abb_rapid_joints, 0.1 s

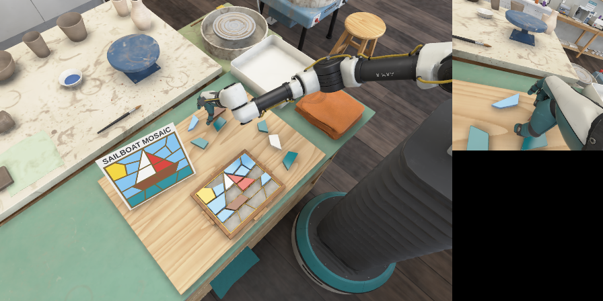R joints 0 54 64 15 -60 107, 339 -755 65, 31 -10 -95, -27 -96 1, 48, tips 15 4 124, 15 89 126, 6 44 74, -10 41 65, -21 39 59. Torso joints 460. Base. Camera 701 -212 924, -32 -37 -87, -74 68 -1
MoveAbsJ [0.3,54.2,63.8,14.6,-59.9,106.9], vmax, fine, tool0;
g_MoveTo 47.6;
Set_thumb [14.9,3.9,124.1];
Set_index [14.5,89.2,125.6];
Set_middle [6.5,44.0,73.8];
Set_ring [-9.7,40.7,65.5];
Set_little [-21.5,39.2,59.3];
Set_torso [460.2];
Set_base [0.0,0.0,0.0];

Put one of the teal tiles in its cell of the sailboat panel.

MoveAbsJ [8.5,47.7,60.6,3.6,-75.3,125.9], vmax, fine, tool0;
g_MoveTo 47.5;
Set_thumb [14.8,4.0,124.1];
Set_index [14.5,89.0,125.6];
Set_middle [6.5,44.0,73.4];
Set_ring [-9.8,40.7,65.6];
Set_little [-20.8,39.0,58.4];
Set_base [-0.1,0.0,0.0];
